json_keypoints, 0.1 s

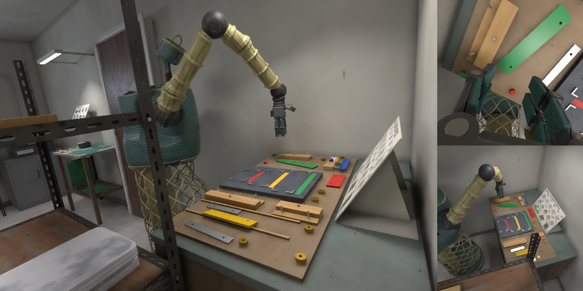R 701 -117 187, -1 0 -100, -28 -96 0, 55. Camera 563 -1425 404, -17 97 -19, 98 15 -12
{"arm": {"points": [701.3, -116.4, 307.4, 710.9, -80.6, 187.3, 690.2, -152.6, 187.5]}}

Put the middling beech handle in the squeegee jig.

{"arm": {"points": [738.6, -90.0, 270.1, 753.4, -55.9, 150.1, 724.3, -124.2, 150.1]}}
